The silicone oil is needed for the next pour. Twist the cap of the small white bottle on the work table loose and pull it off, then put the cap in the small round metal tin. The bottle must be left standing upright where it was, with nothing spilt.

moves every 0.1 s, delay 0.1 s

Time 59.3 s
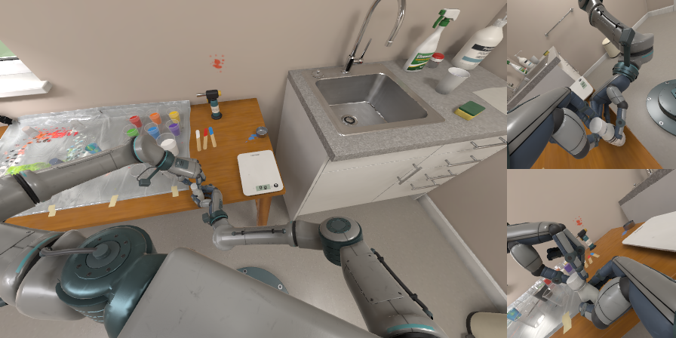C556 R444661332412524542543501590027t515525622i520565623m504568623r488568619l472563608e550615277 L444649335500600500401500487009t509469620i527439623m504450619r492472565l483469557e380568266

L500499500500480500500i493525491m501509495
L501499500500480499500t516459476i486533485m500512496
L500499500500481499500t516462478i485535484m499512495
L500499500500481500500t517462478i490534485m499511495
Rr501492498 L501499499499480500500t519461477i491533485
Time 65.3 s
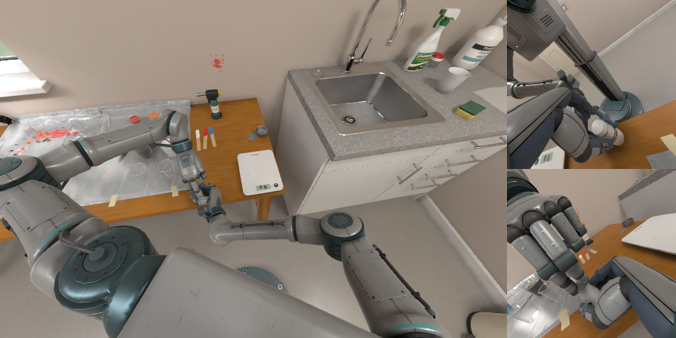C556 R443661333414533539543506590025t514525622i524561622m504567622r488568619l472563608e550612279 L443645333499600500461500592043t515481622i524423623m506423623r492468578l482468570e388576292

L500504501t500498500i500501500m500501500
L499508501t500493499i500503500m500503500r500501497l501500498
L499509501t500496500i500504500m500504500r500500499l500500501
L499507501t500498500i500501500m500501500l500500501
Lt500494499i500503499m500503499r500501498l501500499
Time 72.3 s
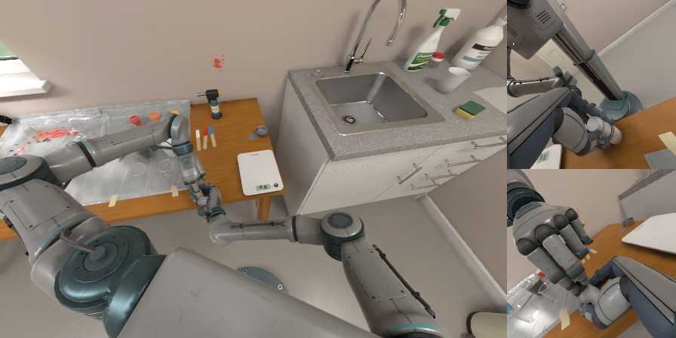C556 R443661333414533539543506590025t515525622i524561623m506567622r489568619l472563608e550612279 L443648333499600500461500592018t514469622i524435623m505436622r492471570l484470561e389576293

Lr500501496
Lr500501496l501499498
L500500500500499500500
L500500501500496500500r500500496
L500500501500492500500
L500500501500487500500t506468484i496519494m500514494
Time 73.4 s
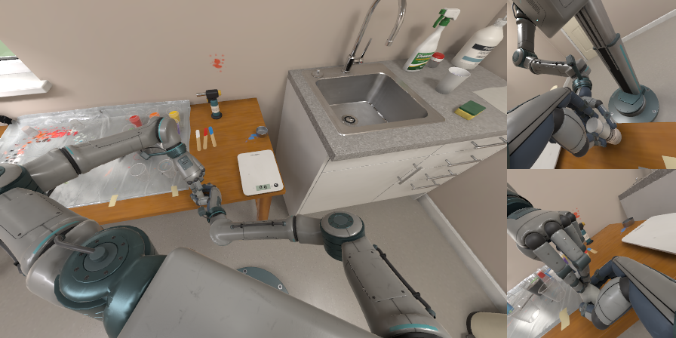C556 R443661333414533539543506590024t516526621i524562623m506567622r489569620l472563608e550612279 L443648333500600499428500569017t506468621i521437623m505435622r492472565l484469557e385574285

L500500502500488500500e496495492
Lt520460476
hold
L500500501t521460475
Lt521461477
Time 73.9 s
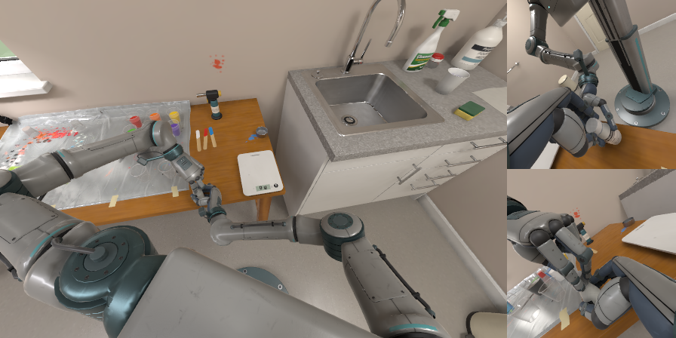C556 R443662333414533538542506590024t516526621i524563623m506567623r489569620l472563608e550612278 L443649333500600499421500561015t506467621i524438623m504436622r492472565l484469557e384574283

Lt521464479i496520493m501518492
Lt521465481i496520493m502516493
L500500501501497500500t521466482
L500500500501496500500t520467482i497520493m501515493
L500500500500497500500t518467483i497519494
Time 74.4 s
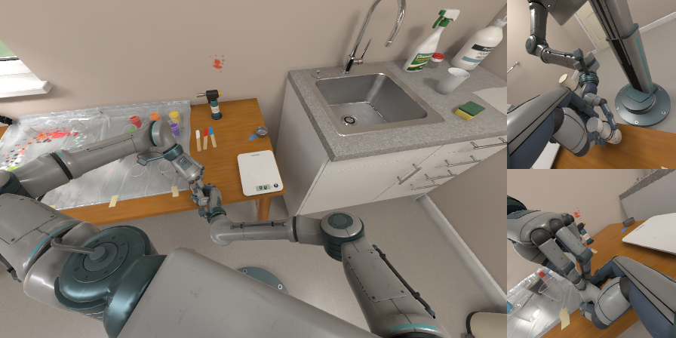C556 R443662333414533538542506591024t515526621i524562623m506568623r489570620l472563608e550612278 L443649333500600500420500560017t511468621i525436623m507435622r492472565l484469557e383574282

Lt517468483
hold
Li495520494
L499500500500498500500t517469484
L499500500500492500500
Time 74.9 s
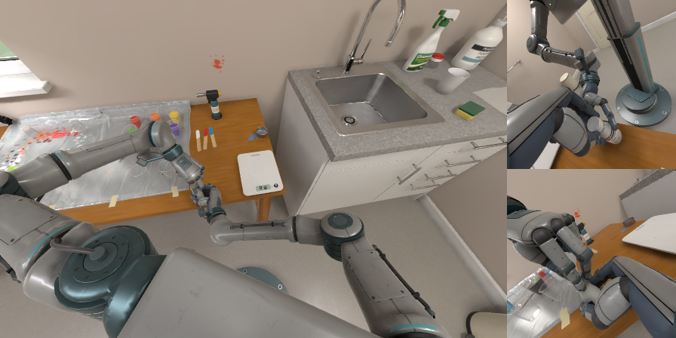C556 R443662332414533538542506591024t515526621i524562623m506568623r489570620l472563608e550612278 L443649333500600500419500559017t512468621i526436623m507436622r492472565l484469557e383574282

L499500500500487500500
L500500500500490500500
Rt505539480r501493498l499498500
hold
hold
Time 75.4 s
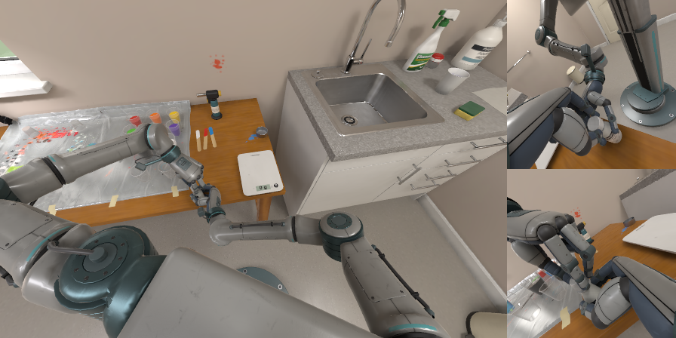C556 R442662333414533538542506590020t516527621i523559622m506565622r490568619l471564608e549612278 L443649333500600500413500549017t516468622i526435623m506436622r492472565l484469557e382573279

Rt503539480r500495499l501497500 L498500501500492500500t513470485i494522493m499514494
Re500502500 L498500500500487500500e497494489
Rl502496499 L498500500500490500500
Ri497478491l502497499
hold
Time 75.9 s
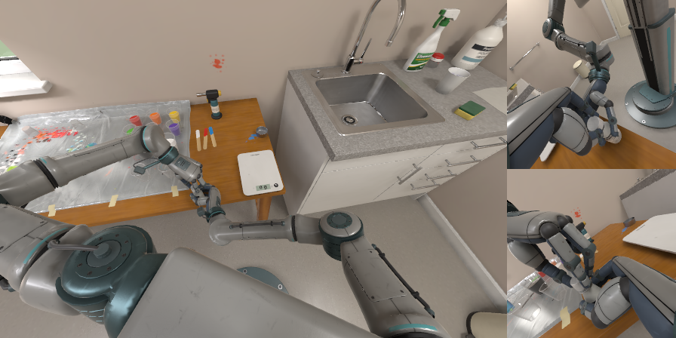C556 R442661333414534538542505591016t517530620i521558622m506563621r490567619l472566608e549612279 L443649332500600499407500538017t520467621i524433623m506435622r492472565l484469557e382571277

Rt502536482i498481492m499494497r500495499 Lt507473487
Rt503534483i502486495m498495498r500496499l505495499 L497500502501498501500
L496500502501492501500t504474487
L496500502500487501500
Rt502533484i501484494l502496500 L497500501500490500500t504474488
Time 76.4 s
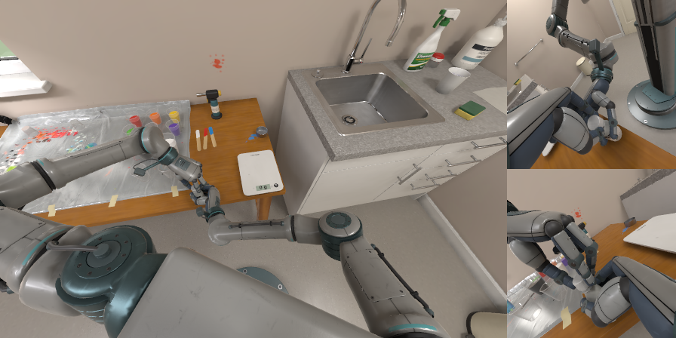C556 R442661333414533538542505591012t517532620i520557621m504561621r490565619l474566607e549612279 L443649332500600499404500529017t520467621i524432624m505435622r492472565l484469557e381571274

Ri500483493m500494497
hold
Rt501532484i499482492l501498500 L497500502t505473487
Rt500532484i499483493l501499500 L497500502501499501500
Ri497482492m501494497l501499500 L497500502501493501500
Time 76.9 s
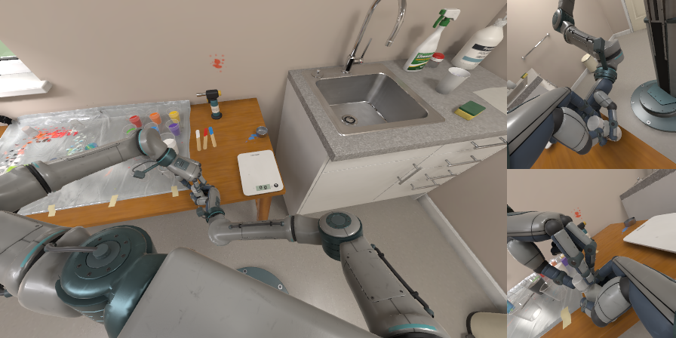C556 R442661332414533538542506590011t517532620i525555621m504561620r490565619l475567608e549612278 L443649332500600499403501525018t519467622i524433623m505435622r492472565l484469557e381570273

Ri495481492l500499500 L497500501501488501500
Ri499484494 L497500501500490501500t505473487
Ri497482492l500499500
Ri498482492
Rt500531485i501484494l500499500
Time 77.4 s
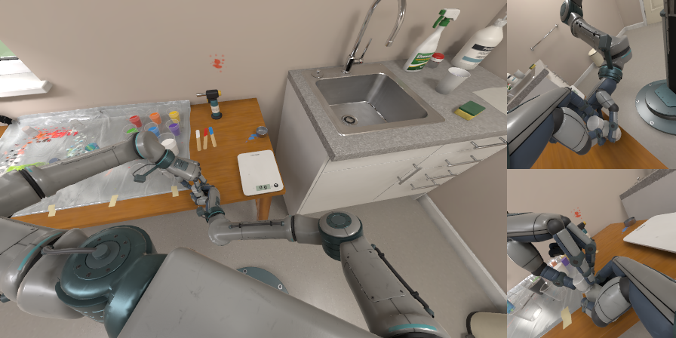C556 R442661333414533538542506591011t515532620i517556621m505560620r490565619l474568608e549612279 L443649332500600499401500514018t516467622i525433623m505435622r492472565l484469557e380570270

Ri503487496l499499500 L497500503501498501500
Ri501486495 L497500502501493501500t506474488m500516493
Ri499482493 L497500502501488501500
L497500502501490500500
L497500502
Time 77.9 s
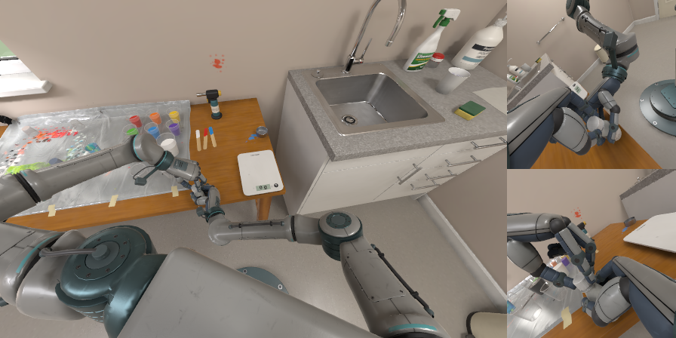C556 R442661333414533538542506591011t516533620i519558622m505560620r490565619l474568608e549612279 L443649332500600499400500502018t514467622i525434623m505435622r492472565l484469557e380569267

Ri501483493l499497500
hold
R500500501500500500500
Rt499529486i498483493m500494497
Rt500531485i497481492m500491497
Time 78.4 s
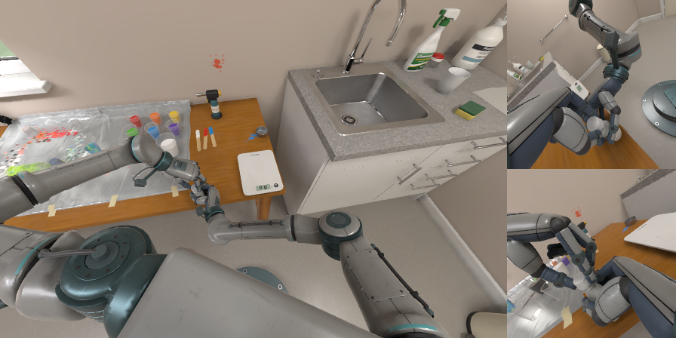C556 R441661333413533537541506591007t515535619i523555620m505559620r490565619l473569608e549611279 L443649332501600499400501501018t515468622i524434623m505435622r492472565l484469557e380569267

hold
hold
R500500500500500500500
hold
hold
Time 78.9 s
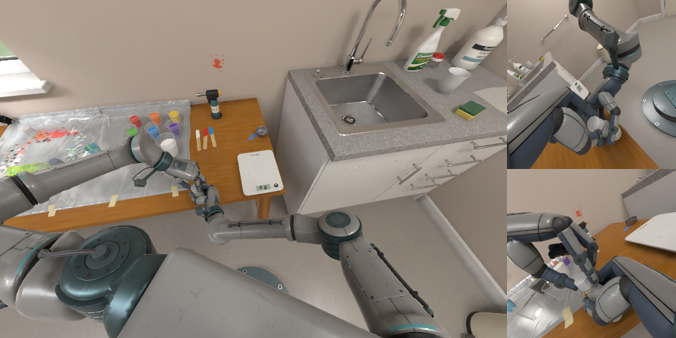C556 R441661333413533537541506591005t514535619i522554620m505557620r490564618l473569608e549611279 L443649332501600499400501501018t516468622i524434623m505436622r492472565l484469557e380569266

hold
R502501499t502522491i498486495m500496498 Lt505473487i496521494m500514494
R506503499500502500500t500508498i499496499m500499500r500499500l500499500 Lt505475488i496520494m500513494
R509506499t500499500i500501500m500501500r500501500l500501500 Lt504476489i496519494m500512495
R508506500500502500500t499498499i500503500m500503500r500504500l500502500 Lt504477490i497519495
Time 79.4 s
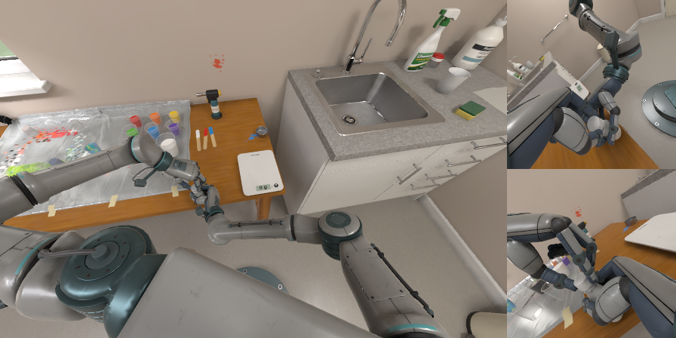C556 R442661333413533538542506591011t515532621i523558622m505558620r490564619l473569608e549612279 L443649332501600499400501501018t516468622i524433623m505435622r492472565l484469557e380569267

Rt499497499i500502500m500505500r500506500l500504500 Lt504478490i497519495m501512495
Rt498484500i501517501m500519501r500514501l499514498 Lt502478491
R503502500t498478500i498527500m499522502r499518501l499517497 Lm500510496
Rt499478500i498522500m499519502r498513501l499512498
Rt500491501i497510500m499509501l500504499 Lt499477490m500508497
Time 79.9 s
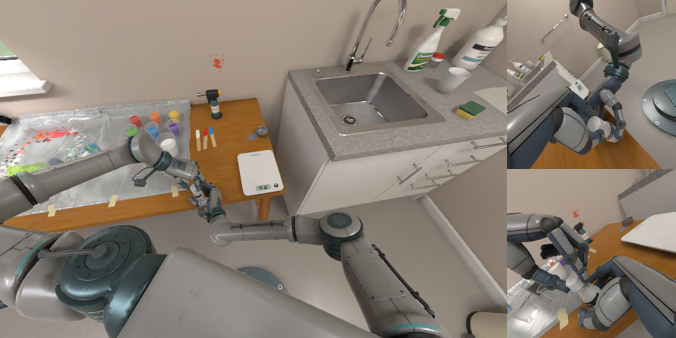C556 R443662332414533539543506590057t514509621i523583623m504581622r489583620l472586605e550612278 L443649332500600500400500501018t518469622i524434623m506437622r492472565l484469557e380569266

Rt501501501
hold
Rt501503500 Li497516496
hold
hold
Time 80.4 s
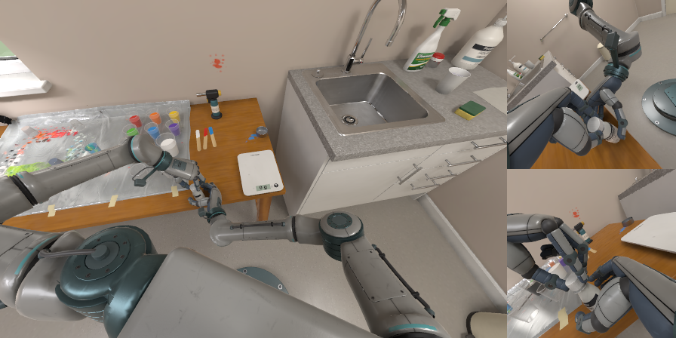C556 R443662333414533539543506590058t515511622i521584623m504584623r488584620l472586605e550612278 L443649332500600500400500501019t516470622i523435623m506436622r492472565l484469557e380569266

hold
R500499500
hold
R500499500
R500499500 Lt500477491
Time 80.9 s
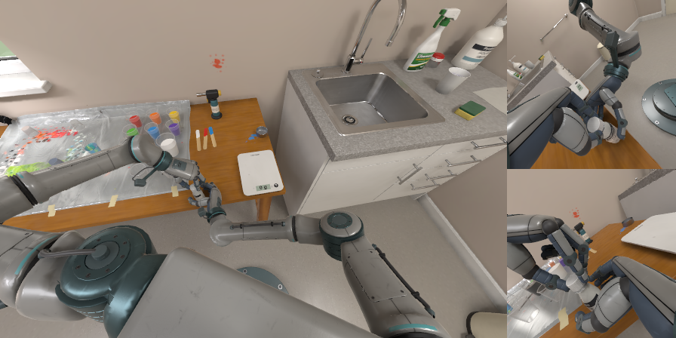C556 R443662333414533539543506590058t515511622i521584623m504584623r488584620l472586605e550612278 L443649332500600500400500501019t516470622i523435623m506436622r492472565l484469557e380569266

R500499500
R500499500
hold
L500500500500501500500
R502500499501500501500 L502499501500504500500
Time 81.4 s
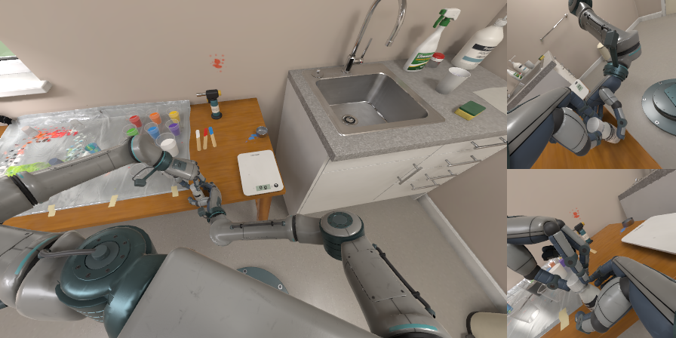C556 R443661333414533539543506590058t515511622i521584623m504584623r488584620l472586605e550612279 L443649332500600500400500502019t514470622i523435623m506436622r492472565l484469557e380569267

R505500497503501502500 L504498501500508500500
R506501496505501503500 L506498501500513501500
R506501495506500504500 L507499502500518501500
R505501496505500503500 L505500501500525500500
R504501497503500502500 L501500501500533500500
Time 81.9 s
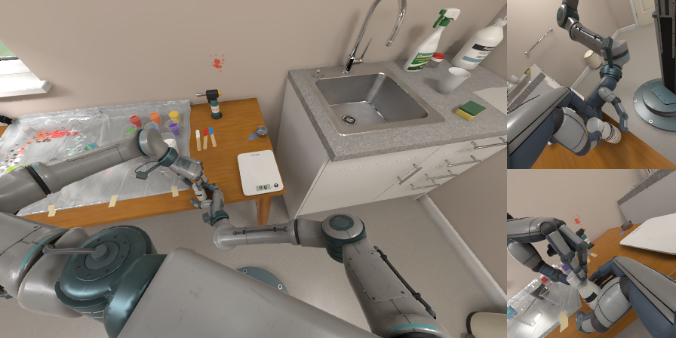C556 R446661331413526542544501590058t515511622i521584623m504584623r488584620l472586605e552614277 L445648333500600500405500531019t513470622i523435623m506436622r492472565l484469557e381571275

L499500501500541500500
L499500500499548500500
L500500500499551501500t504477491i499514496
L500500500500551501500
L499500500500551500500
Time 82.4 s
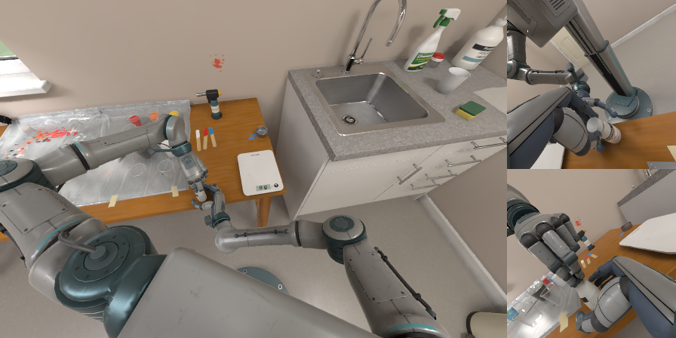C556 R446662330413524542544500590058t515511622i521584623m504584623r488584620l472586605e552614277 L445648333500600500462500592019t514469622i524436623m507436622r492472565l484469557e389576293

L499500500500551500500
L500500500500551501500
L500500500500551501500
L500501500500552501500
L500501500500549501500
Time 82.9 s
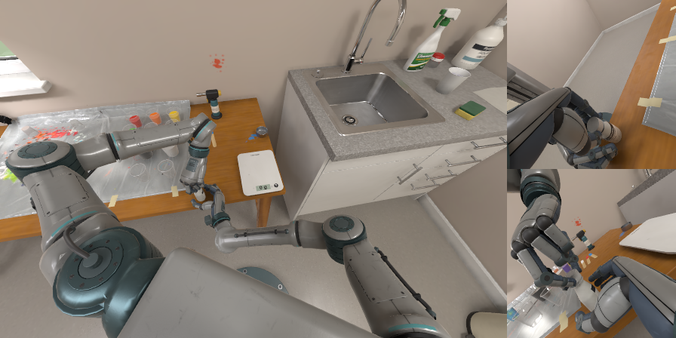C556 R446662330413524542544500590058t515511622i521584623m504584623r488584620l472586605e552614277 L445648333500600500554500584018t514469622i524436623m507436622r492472565l484469557e397577304

L500500499499540501500e504496505
L500500499499529500500
L500502500500516500500
L500502500
L500502500
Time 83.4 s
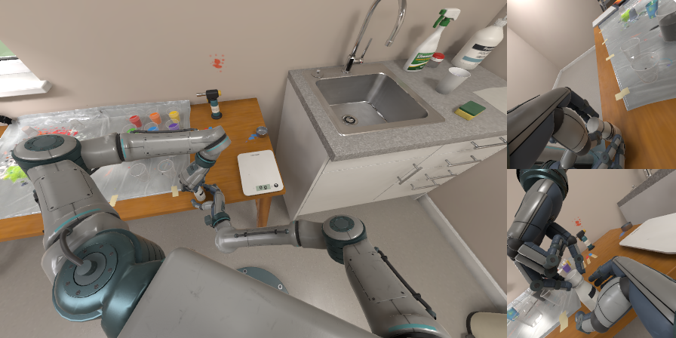C556 R446661330413524542544500590058t515511622i521584623m504584623r488584620l472586605e552614277 L446648333500600500585500552018t514469622i524436623m507436622r492472565l484469557e398575306

L500501500500500500500t503482494i497511497m500508497l500499500
Lt501494498i499504499m500503499r500500499l500499500
Lt500501500i500499500m500499500r500500501l500500501
R500500500 Lt500503500i500497500m500497500r500500501l500501500
Lt500505500i500495500m500495500
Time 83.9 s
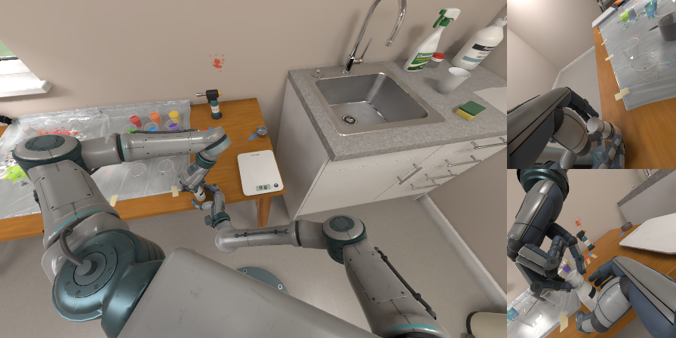C556 R446661330413524542544500590058t515511622i521584623m504584623r488584620l472586605e552614277 L446649333500600500585500552023t514472622i525433623m507434622r492472566l483469557e398575306

L500501500t500513500i500487500m500486500r499499504l500500506
Lt501511500i500489500m500489501r499499506l500500506
Lt501507500i499494500m500494500l499499510
Lt501501500r500499503l499499506
Lr500499503
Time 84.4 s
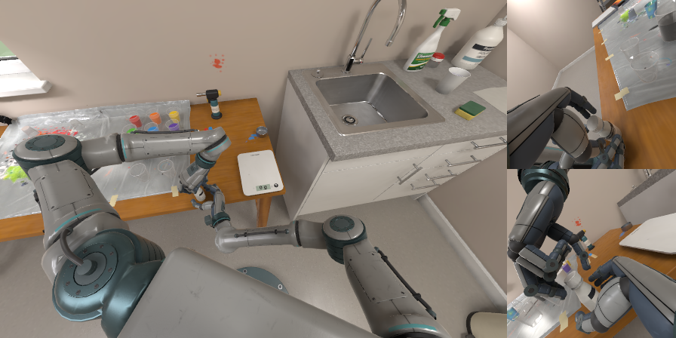C556 R446661330413524542544500590058t515511622i521584623m504584623r488584620l472586605e552614277 L446649333500600500585500552045t515483622i524422623m507422623r492470573l482469565e398575306

Li500501500r500499503l500499502
Lr500499503l500499502
Lr500499503l500499502
Ll501499504
hold
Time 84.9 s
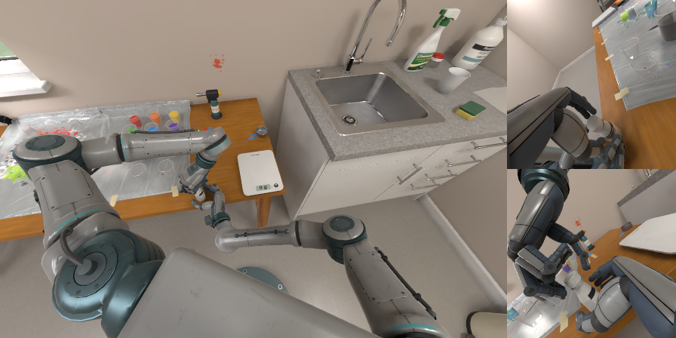C556 R446661330413524542544500590058t515511622i521584623m504584623r488584620l472586605e552614277 L446649333500600500585500552044t515482622i524423623m507423623r492469577l482468569e398575306

L499497500l500500501
L498493500500499500500l500500501
L497490499500492500500
L497490499500484500500
L497494500500476500500
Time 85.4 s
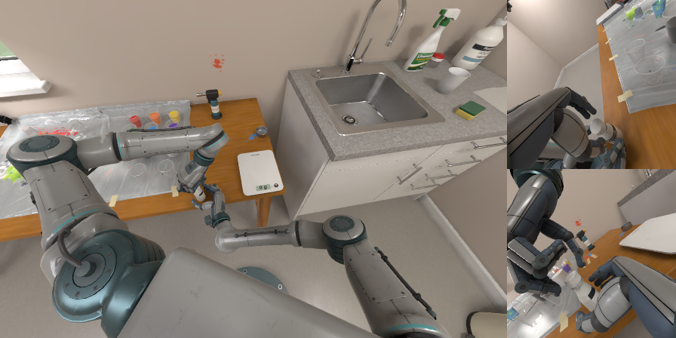C556 R446661330413524542544500590058t515511622i521584623m504584623r488584620l472586605e552614277 L444645333500600500579500562044t515482622i524423623m507423623r492469578l482468570e397575304

L499498501500469501500
L500500501500462501500
L500500500500457500500
L499500499500455500500
L500500500501454500500
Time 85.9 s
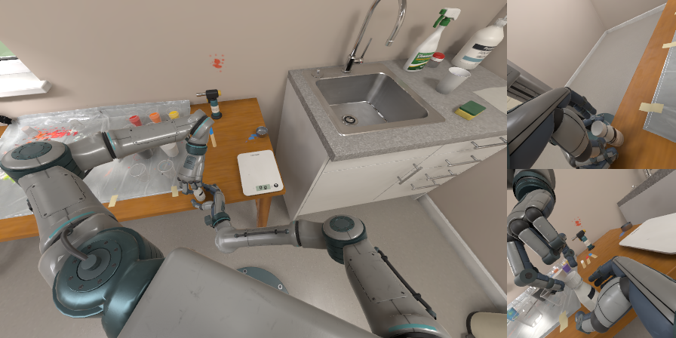C556 R446661330413524542544500590058t515511622i521584623m504584623r488584620l472586605e552614277 L444645333499600499518501598044t515482622i524423623m507423623r492469578l482468570e394577300

L500500500501453500500
L500500500500453500500
L501500500500453499500
L501500499501453499500
L500500499501453500500
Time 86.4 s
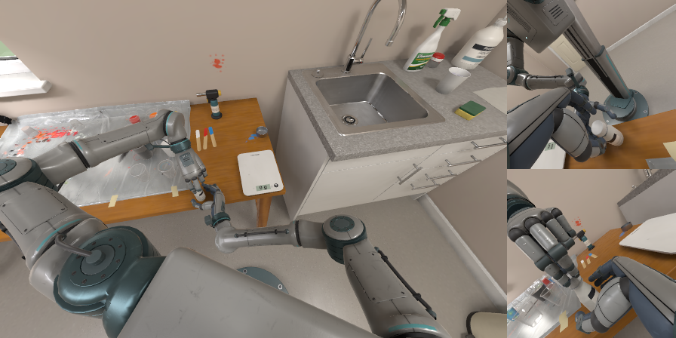C556 R446661330413524542543500590058t515511622i521584623m504584623r488584620l472586605e552614277 L444645333499600500436500577044t515482622i524423623m507423623r492469578l482468570e386575287

Re500500500 L500499499500455500500e486489464
L501499499500460499500
L501500500499466500500
L501500502494481502500
L501501503486494503500
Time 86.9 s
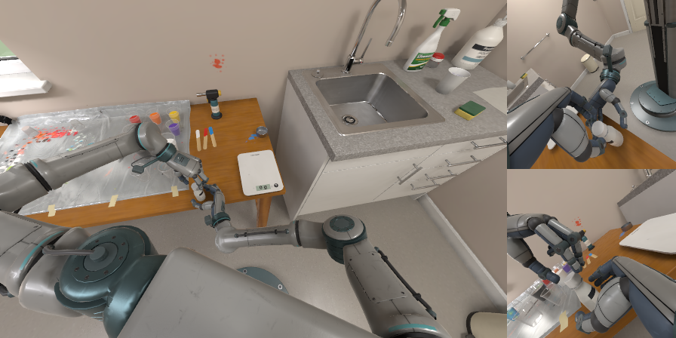C556 R447661330413524542543500590058t515511622i521584623m504584623r488584620l472586605e552614277 L444644334498600495402499521044t515482622i524423623m507423623r492469578l482468570e381571274

L501502505482500504500
L501502505482501504500
L501501504482500504500
L500501503483500504500
L500502504485500504500
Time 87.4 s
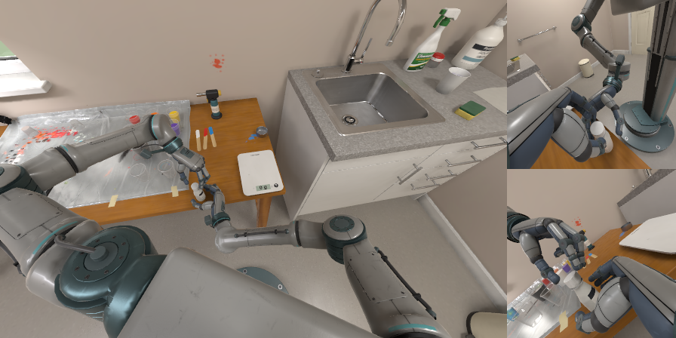C556 R446661330413524542544500590058t515511622i521584623m504584623r488584620l472586605e552614277 L444645334492592462402500521044t515482622i524423623m507423623r492469578l482468570e387575289

L500502503487500503500
L501501502492500502500
hold
hold
hold
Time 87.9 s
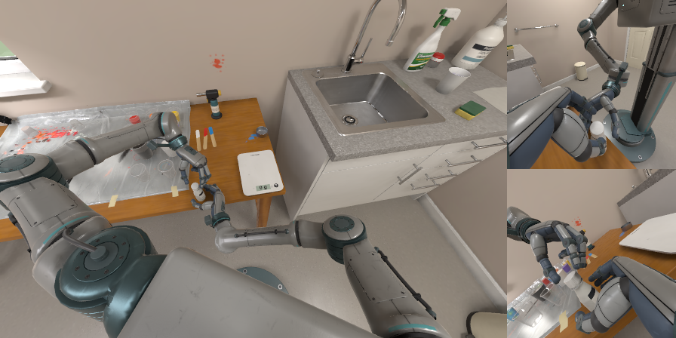C556 R446661330413524542544500590058t515511622i521584623m504584623r488584620l472586605e552614277 L445645335489586451402500521044t515482622i524423623m507423623r492469578l482468570e390577294

R499499501t500504500i500498500m500496500r500497500l500496501
R498499502m500495500r500496500
R497499502t500504500m500495500l500496501
Rt500503500i500499500r499497500l500497501
R499499500i500499500
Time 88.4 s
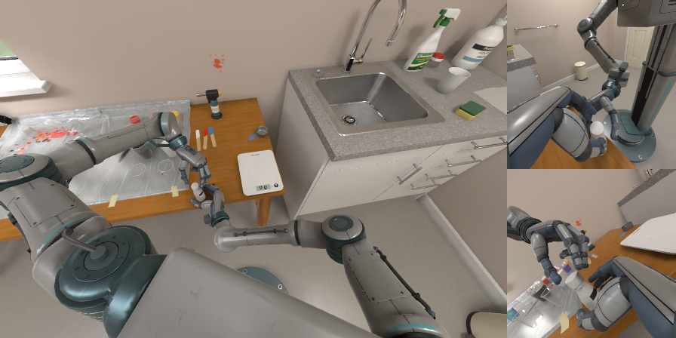C556 R446661331413524542544500590050t515515622i521582623m504579623r488580620l472581606e551614277 L445645335489586451402499521044t515482622i524423623m507423623r492469578l482468570e390577294

Rt500502500m500495500r500494500l500496501
Rt500497500i500504500l500495501
Rm500495500r500494499l500495501
Rm500495500r500494499l500495501
Ri500504499m500495500r500494500l500495500
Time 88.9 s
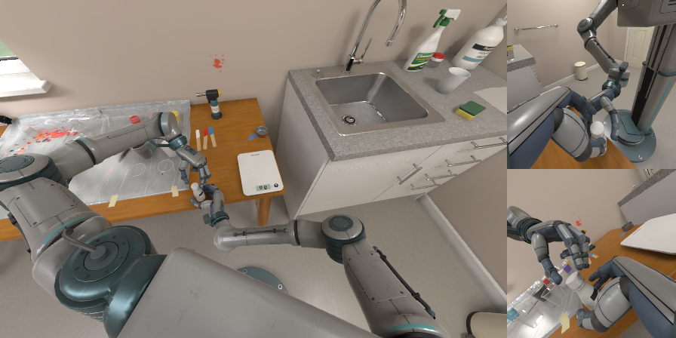C556 R446661331413524542544500590051t515513622i521585623m504573623r487572619l473575608e551614277 L445645335489586451402499521044t515482622i524423623m507423623r492469578l482468570e390577294

Rm500495500l500496500
Rm500495500r500496500l500496500
Rm500495500r500495500l500494500
Rm500495500r500495500l500494500
Rm500495500r500495500l500495500
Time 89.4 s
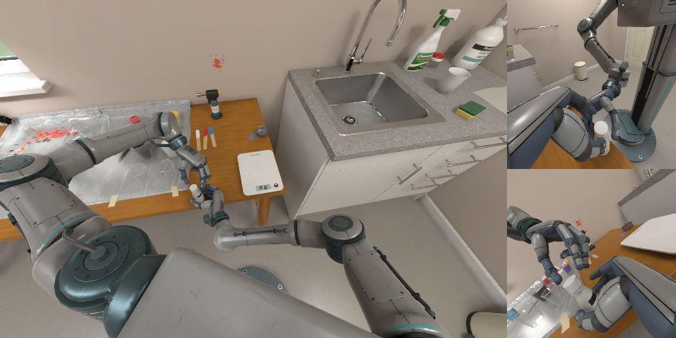C556 R446661331413524542544500590049t515513622i521588623m504565623r488564620l473566608e551614277 L445645335489586451402499521044t515482622i524423623m507423623r492469578l482468570e390577294

Rm500495500r500495500l500495500
Rm500495500r500495500l500495500
Rm500495500r500495500l500495500
Rm500499500r500497500
Rt501518497i500492501m500496498r500511500l500511500
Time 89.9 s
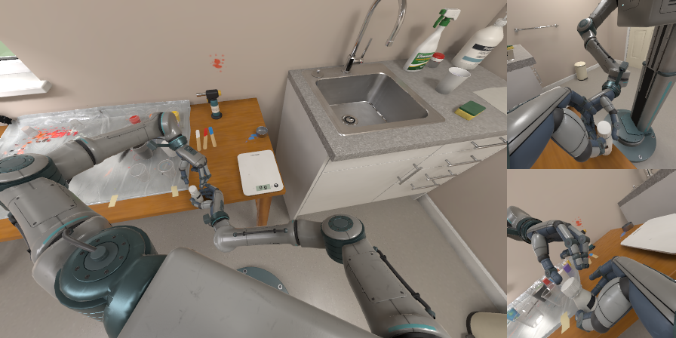C556 R446661331413524542544500590047t515512622i521588623m504559624r488557620l473559608e551614277 L445645335489586451402499521044t515482622i524423623m507423623r492469578l482468570e390577294

Rt502534491i499482501m500492496
R500501500t504544483i499476499m501487493
R500503500t501535486m501481490
R499504500t500536484i500481494m503462484r500492500l500492500
Rt498534485m503460484r500489500l500489500
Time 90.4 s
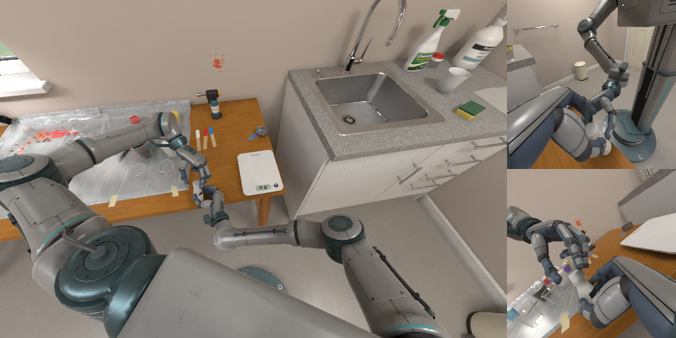C556 R445661331413524542544500590026t521528620i520571623m501567626r487568620l473570608e551614277 L445645335489586451402499521044t515482622i524423623m507423623r492469578l482468570e390577294

Rt497534484
Rt496537483i500485496m504463481
Rt496539482m503463480r501493498l500498500
hold
R499504499t495540481m504463479
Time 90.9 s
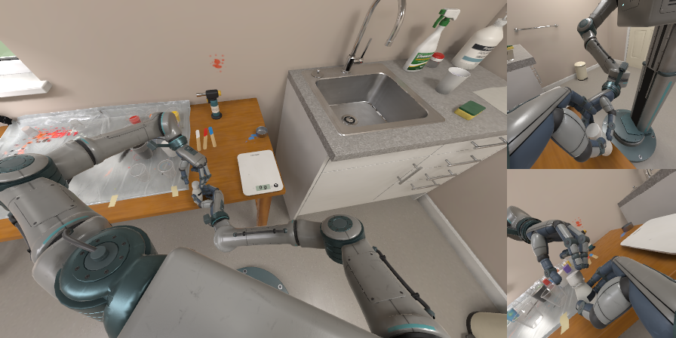C556 R446661331413524543544500590026t521525622i521567622m503564628r488558620l473560608e551614277 L445645335489586451402499521044t515482622i524423623m507423623r492469578l482468570e390577294

R499503499500500500500
R499501499502500499500t494540480m503463479r500496499
R498500499506500497500
R498500500508500496500t493541480i499488497m504463478r500497499
R499500500509500496500r500500499 L499500500
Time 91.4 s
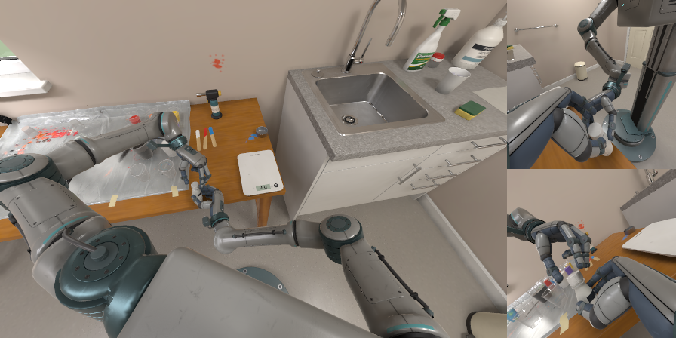C556 R445661331414524544544491590026t521524622i521566622m503563627r487558620l473560608e550614277 L445645335489586451402499521044t515482622i524423623m507423623r492469578l482468570e390577294

R500501500509500497500e495505496
R501503501508500497500t492541480m504462478r500498499
R501503501505500498500
R501504502t497532488i500491498m503473488
Rt496512497i500497499m501489496r501500500
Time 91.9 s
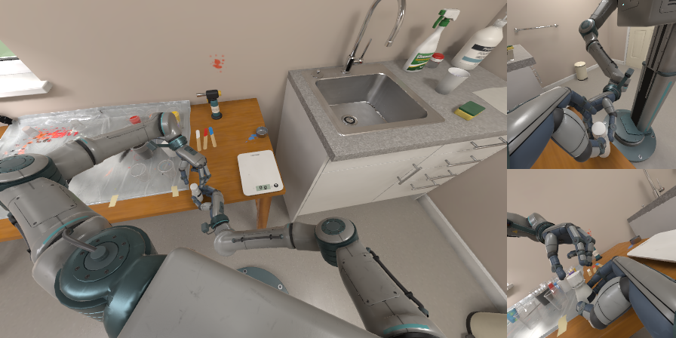C556 R445661331414522547543480588026t520524622i520566622m503563628r487557619l473560608e548616276 L444645335489587451402499521044t515482622i524423623m507423623r492469578l482468570e390577295

Rt500499500i500501500m500501500r500502500l500501500
Rt499497499i500503500m500503499r500504500l500504500
Rt498496499i500505500m500505499r500506500l501503500
Rt495487500i500520501m500523495r500521500l499520499
Rt495485500i500521500m501520496r500520501l499522498
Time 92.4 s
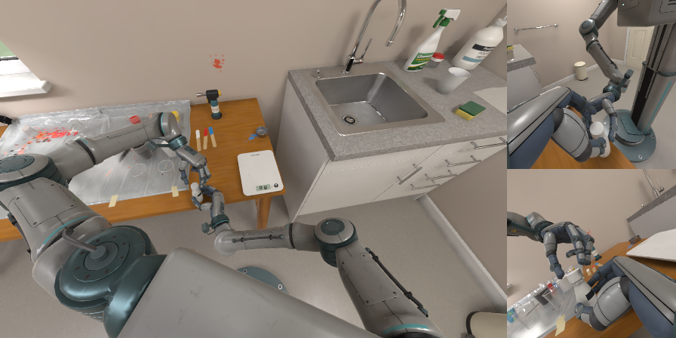C556 R445662331415523547543480588041t520517622i520575623m502572626r488566619l473566608e548616276 L445645334489586451402499521044t515482622i524423623m507423623r492469578l482468570e390577294

Rt496490500i501514500m501512497
Rt498499500i501502500m501503499r500509500l500509498
Rt499503500i500495500
Rt499503500m501500499
hold
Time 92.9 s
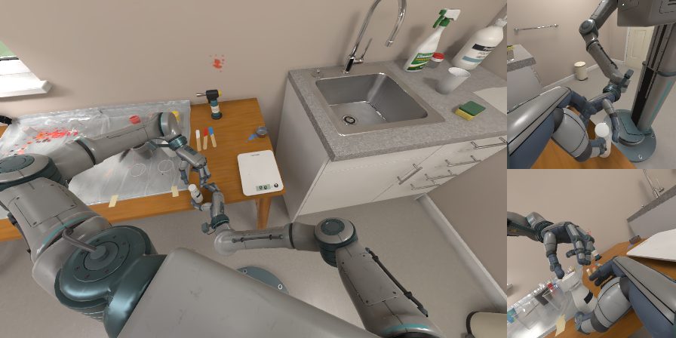C556 R445662331415523547543480588059t516510622i521584623m504585623r487584620l472585605e548616276 L445645335489586451402499521044t515482622i524423623m507423623r492469578l482468570e390577294

R501500500t499495500i500506500m500505500r500506500l500505498
R504499498499500500500r500506500
R509498496498500500500t500495500
R514498494493501501500
R517498493489501501500
